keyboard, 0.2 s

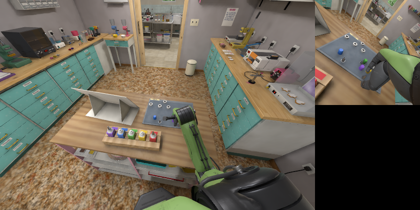R 109 544 384, 0 100 0, 9 0 100, 17, tips 15 25 125, 15 70 125, 7 43 74, -10 40 66. Base. Head -17 46. Camera 710, 0 72 70, 100 0 0

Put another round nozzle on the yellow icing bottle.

> x1 index 0 -1 0 B 0 0 -3.3
